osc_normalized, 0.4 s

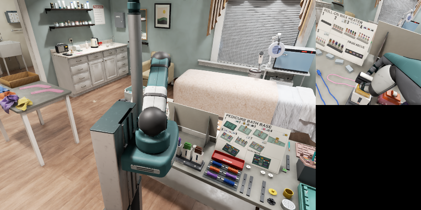R -35 487 188, -39 15 -91, 37 93 -1, 9, tips 16 31 124, 16 64 125, 6 45 62. Base. Camera 212 -589 958, -20 86 -46, 97 23 1

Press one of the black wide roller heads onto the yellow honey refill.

[0.045, -0.001, -0.096, -0.012, -0.046, 0.015, 1.00, 0.000, 0.000, 0.000, 0.000, 0.000, 0.000, 0.000, 0.000, 0.000, 0.000, 0.000, 0.000]
